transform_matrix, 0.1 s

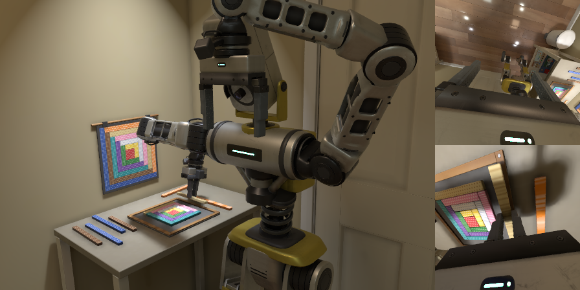R -184 -547 52, 21 0 -98, -98 -2 -21, 19. L 359 184 510, 0 0 -100, 0 -100 0, 110. Base. Camera 851 624 628, -70 -68 -22, -69 72 -3
right matrix: 0.016 -0.977 0.212 -0.184 -1.000 -0.016 0.002 -0.547 0.002 -0.212 -0.977 0.052; gripper: 0.019
left matrix: 1.000 0.000 0.001 0.359 0.000 -1.000 0.000 0.184 0.001 0.000 -1.000 0.510; gripper: 0.110
base: 0.000 0.000 0.000

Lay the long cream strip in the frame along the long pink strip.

right matrix: 0.008 -0.966 0.258 -0.159 -1.000 -0.007 0.002 -0.534 0.000 -0.258 -0.966 0.047; gripper: 0.000
left matrix: 1.000 0.000 0.000 0.359 0.000 -1.000 0.000 0.184 0.000 0.000 -1.000 0.510
